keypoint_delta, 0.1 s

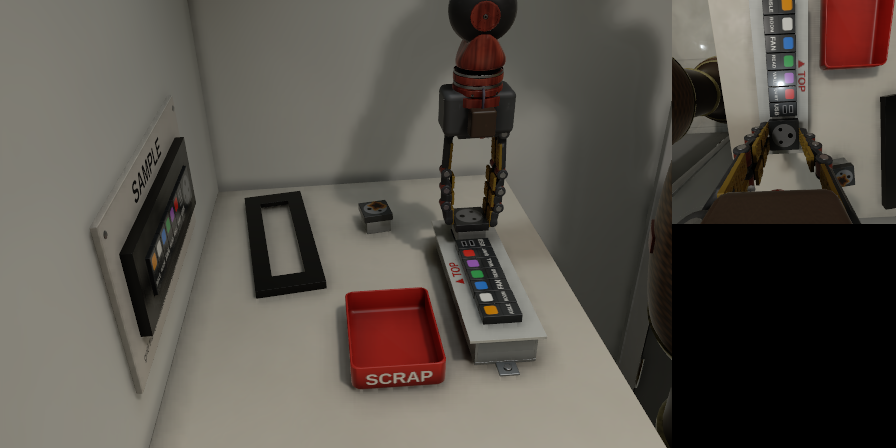R 167 452 814, -1 100 0, -100 -1 -3, 46. Camera 544, -3 50 87, 100 5 0

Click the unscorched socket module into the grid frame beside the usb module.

R500514501486499499513499500
